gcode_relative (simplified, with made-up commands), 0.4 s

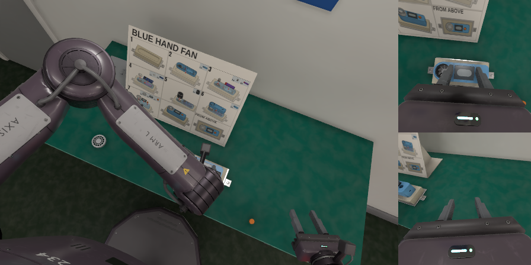R 376 -397 118, 77 28 -57, 34 -94 0, 49. L 408 -76 91, 53 0 -85, 0 -100 0, 54. Base. Camera 227 -87 776, 38 9 -92, 38 -92 6

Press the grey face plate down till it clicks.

T2 G91 G1 X0.0 Y0.3 Z0.3 A0.0 B0.0 C0.5 S28.2
